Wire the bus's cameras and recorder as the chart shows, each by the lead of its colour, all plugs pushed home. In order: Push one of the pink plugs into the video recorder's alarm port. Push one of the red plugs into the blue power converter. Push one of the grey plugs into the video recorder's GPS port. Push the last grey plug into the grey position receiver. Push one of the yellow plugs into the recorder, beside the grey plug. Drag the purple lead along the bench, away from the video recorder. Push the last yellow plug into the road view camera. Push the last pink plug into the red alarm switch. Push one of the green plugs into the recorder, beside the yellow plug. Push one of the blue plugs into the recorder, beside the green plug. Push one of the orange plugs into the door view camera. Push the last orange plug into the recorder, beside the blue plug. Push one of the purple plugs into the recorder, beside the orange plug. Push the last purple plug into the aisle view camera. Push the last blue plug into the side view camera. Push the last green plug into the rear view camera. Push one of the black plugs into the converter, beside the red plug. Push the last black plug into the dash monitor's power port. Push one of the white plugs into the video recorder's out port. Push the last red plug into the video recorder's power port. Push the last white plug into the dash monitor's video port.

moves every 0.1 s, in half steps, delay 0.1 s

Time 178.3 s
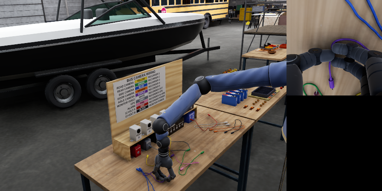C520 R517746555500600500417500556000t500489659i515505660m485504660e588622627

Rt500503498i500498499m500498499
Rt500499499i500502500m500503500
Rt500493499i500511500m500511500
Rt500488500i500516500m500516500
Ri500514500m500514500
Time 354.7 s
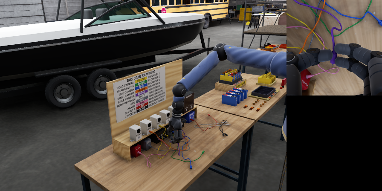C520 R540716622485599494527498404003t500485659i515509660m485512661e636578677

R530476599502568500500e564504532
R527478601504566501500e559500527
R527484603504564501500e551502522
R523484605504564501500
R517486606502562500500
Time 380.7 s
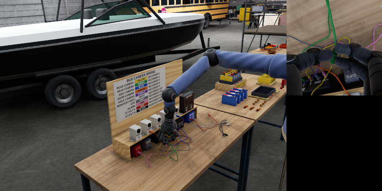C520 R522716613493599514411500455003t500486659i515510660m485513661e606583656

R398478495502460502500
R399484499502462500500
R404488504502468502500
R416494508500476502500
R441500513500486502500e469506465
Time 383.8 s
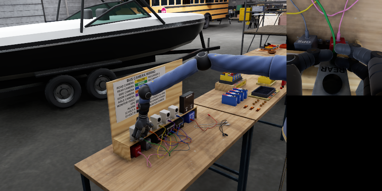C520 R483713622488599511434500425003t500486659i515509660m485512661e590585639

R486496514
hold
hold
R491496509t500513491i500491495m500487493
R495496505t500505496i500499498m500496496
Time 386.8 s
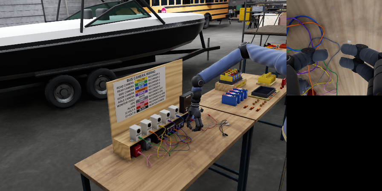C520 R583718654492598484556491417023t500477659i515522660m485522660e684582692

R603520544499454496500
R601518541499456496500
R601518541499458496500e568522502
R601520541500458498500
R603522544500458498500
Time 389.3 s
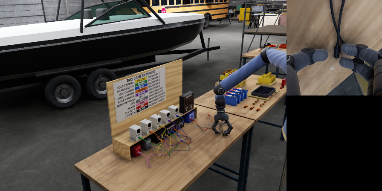C520 R643746682508598483598489482022t500477659i515521660m485522660e721592692

R494500499
R488502500
R480504501
R473506502i500501501
R471504504
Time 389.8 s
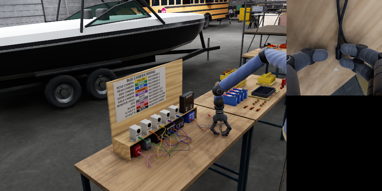C520 R639747682508598483598489482022t500477659i515521660m485522660e716592693

R473502502
R490500502
R504498503
R516498504
R518500505
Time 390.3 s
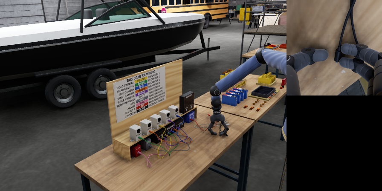C520 R637748684508598484598489482022t500477659i515522660m485522660e714592693

R512500504
hold
R502498498
hold
hold
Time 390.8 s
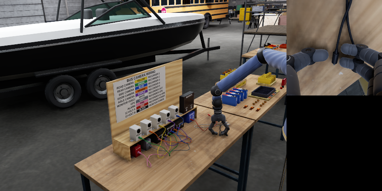C520 R638748685508598484598489482022t500477658i515522660m485522660e715592693

R505494497
R507492497
R509492497
R509496497
R507498497
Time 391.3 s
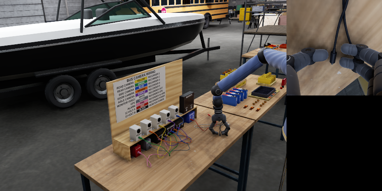C520 R640747685508598484598489482022t500477659i515522660m485522660e717592693

R503500496
hold
hold
hold
hold
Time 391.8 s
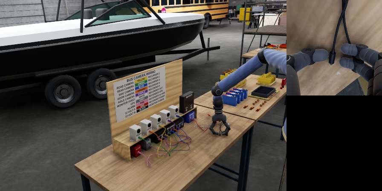C520 R640748684508598484598489482022t500477659i515522660m485522660e717592693

Rt500505500i500495500m500495500
hold
Ri500495500m500495500
Rt500503500i500495500m500495500
Rt500503500i500496500
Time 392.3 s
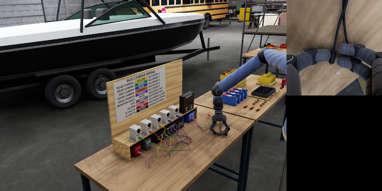C520 R640748684508598484598489482012t500482659i515516660m485516660e717592693

Rt500503500i500497500
Rt500501499i500498499m500498499
Rt500503497i500496498m500496498
Rt500506496i500494497m500494497
Rt500504498i500496498m500495498
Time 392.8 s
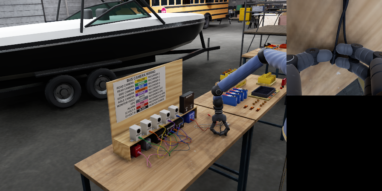C520 R640748684508598484598489482005t500485657i515511659m485513660e717592693

Ri500497499
hold
Rt500505498i500497499
Rt500509495i500494497m500491496
Rt500513493i500490495m500488494
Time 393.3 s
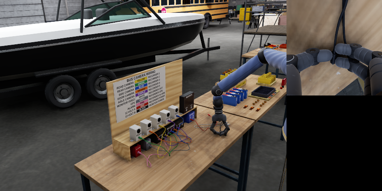C520 R640748684508598484598489482004t500485658i515510659m485513660e717592693

R502492498t500513492m500487493
R502484498t500514492
R500468498i500491495m500486493
R501454496
R501448496i500490495
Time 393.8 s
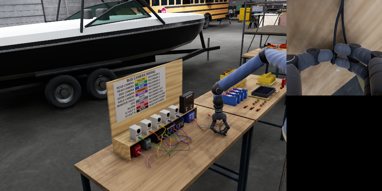C520 R640742685508598484598489482003t500486659i515509659m485513661e720591692

R503454496
R500472498
R502488498500500500500
hold
hold
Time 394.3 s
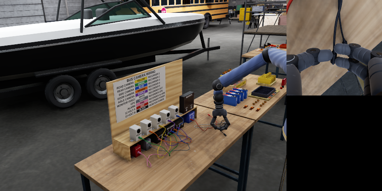C520 R640737685508598484598489482003t500485659i515509659m485513661e724591692

R495484507500510500500
R489470521500522498500
R480466539498544498500
R474472555497562495500
R471480560497572495500
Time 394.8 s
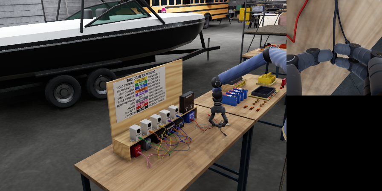C520 R636731692504598481588487455003t500485659i515509659m485513661e724590692

R469486560499574496500
R471492558497574495500
R473494557497576495500e481496503
R474496555496576497500e483496504
R471498556496576499500
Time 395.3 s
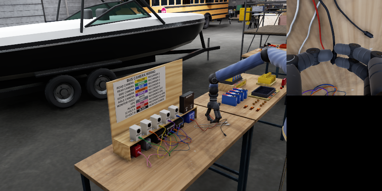C520 R628730708494597478540482410003t500485659i515509659m485513661e721589692

R471504556496576499500
R471506556496576499500
R469510558496576501500
R469514560496574501500
R464518563498574502500
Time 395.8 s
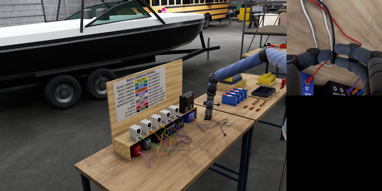C520 R619733724481596482475477406003t500485659i515509659m485513661e718591693

R460522567497572504500
R458526566497560504500
R458526563500546502500e433514504
R465520545502526502500e439514503
R474510528502512502500
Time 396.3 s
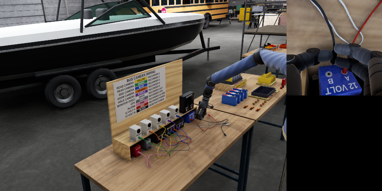C520 R608740741473596490435474428003t500485659i515509659m485513661e706594693

R490504511
hold
hold
R503496494502500500500
R501498496
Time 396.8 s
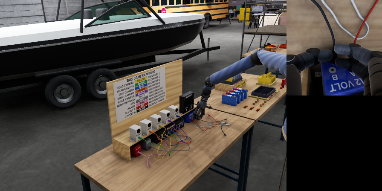C520 R607741742472596491434474429003t500485659i515509659m485513661e705595693

hold
R500496498
R497492504
R491490509
R488492510
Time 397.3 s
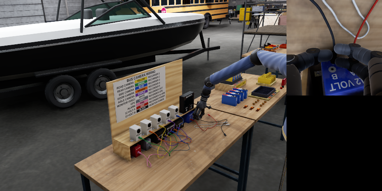C520 R605741744472596491434474429003t500485659i515509659m485513661e703595693

R489496508
R491500509
R491502507
R493498507
R491494507
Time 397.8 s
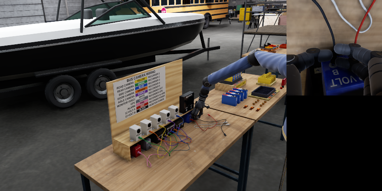C520 R603741746472596491434474429003t500485659i515509659m485513661e700596693

hold
hold
hold
R493494505
R489494506
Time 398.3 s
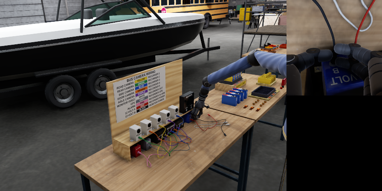C520 R603741747472596491434474429003t500486659i515509660m485513661e699596693

R486494510
R486494510
R486494510
R484494512
R482494513
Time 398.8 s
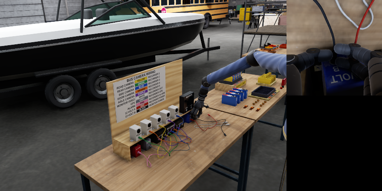C520 R602741747472596491434475429003t500486659i515509659m485513661e696597693

hold
R482494513
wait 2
R489494508t500513492i500492495m500487493
R493494503t500504496i500500498m500496496
R496494499t500495499i500509500m500505499
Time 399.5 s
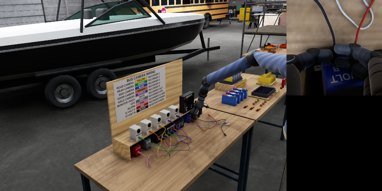C520 R602741747472596491435475429003t500486659i515509659m485513661e697597693

R496492497t500491500i500512501m500508499
R497490495t500491501i500513502m500510500
R499486494t500495501i500506501m500511502
R510476485500498500500m500511502
R524464473500494500500m500509502
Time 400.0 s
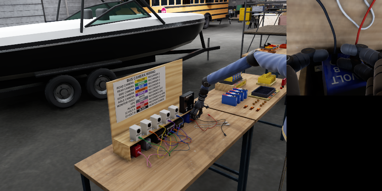C520 R602741747472596491435474429022t500477658i515522660m485520659e700595693

R545456454500480498500t500501500m500502501
R562452438502464498500m500497500
R563456429502448498500
R560464424504436499500
R552474423505428497500
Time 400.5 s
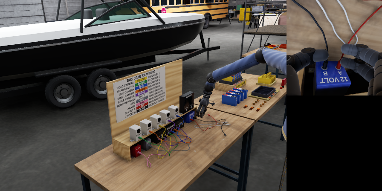C520 R615731734476596486458477412023t500477658i515522660m485523660e718590693

R547480426505424497500m500499500
R545486426504422499500
R543488428504424499500
R543490432504424501500
R541492431504422501500
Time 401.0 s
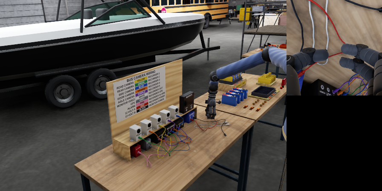C520 R627727715489597480521483404022t500477659i515522660m485522660e725589692

R541498431504422501500
R539500431504422503500
R538502433503424505500
R541502431503424505500
R541506429503424505500
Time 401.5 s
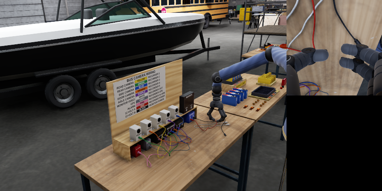C520 R637727698500598481579488440022t500477659i515522660m485522660e731589691

R541510427501426504500
R541514429499432504500
R536514437499442504500
R527516454499460504500
R517514468500476502500
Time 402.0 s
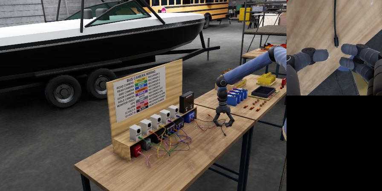C520 R647731681507599484600492495022t500477659i515522660m485522660e734589690

R509508483
R503502492500496500500
hold
hold
R501508506
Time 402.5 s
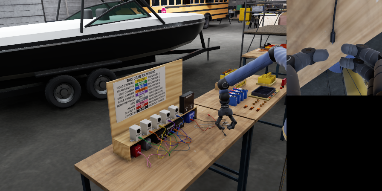C520 R649733679508599485600493503022t500477659i515522660m485522660e734589690

R502524516
R501538522500498500500
R501544522
R502542514
R501534506
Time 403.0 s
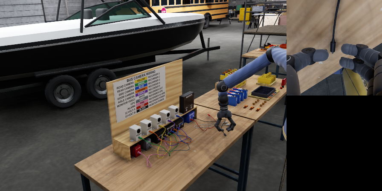C520 R649742684508598484600493504022t500477659i515522660m485522660e728591691

R504526501
R502518498
R500510498
R500504498
hold
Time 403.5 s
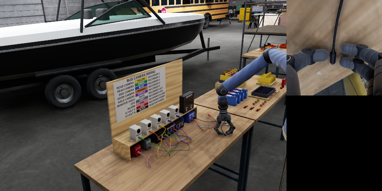C520 R649748684508599485600493504022t500477659i515522660m485522660e725592691

hold
R503496496t500504500i500496500m500496500
R503494496i500495500m500495500
Rt500504500i500495500m500495500
Rt500503500i500495500m500495500
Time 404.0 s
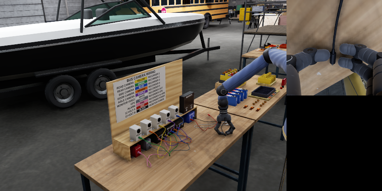C520 R649748684508599485600493504014t500481658i515518660m485517660e726592691

R503498496t500503500i500495500m500496500
Rt500503500i500497500
R502498498500498500500t500502499i500498499m500498499
Rt500506496i500495497m500494497
hold
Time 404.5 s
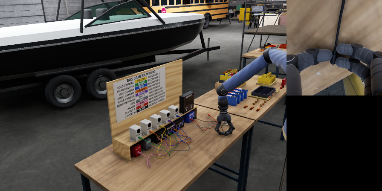C520 R649748684508599485600493504005t500485658i515513659m485513660e726592691

hold
Rt500504498i500497499m500494498
Rt500506497i500495498m500493497
Rt500507496m500492496
R501494496t500508496i500495498
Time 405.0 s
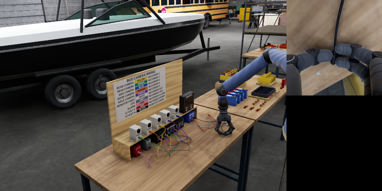C520 R649748684508599485600493504004t500485658i515510658m485513660e726592691

R501490496i500494498m500491496
R500482498t500509495
R502466498t500510495i500493497m500490496
R503452496t500511494m500489495
R503448496
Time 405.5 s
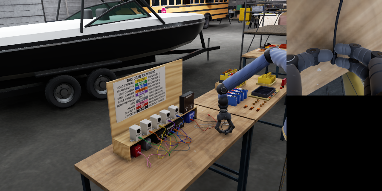C520 R649742684508599485600493504003t500486658i515510659m485513661e729591691

R500456498t500512493i500492496m500488494
R500474498
Rt500513492i500491495m500487493
hold
hold
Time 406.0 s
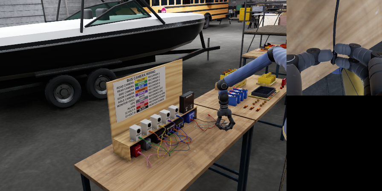C520 R649737684508599485600493504003t500486659i515509659m485513661e732590690

R497482508500508500500t500514491i500490494m500485492
R489464519500520500500
R478452537500538502500
R468448552500556502500
R463450559500566502500
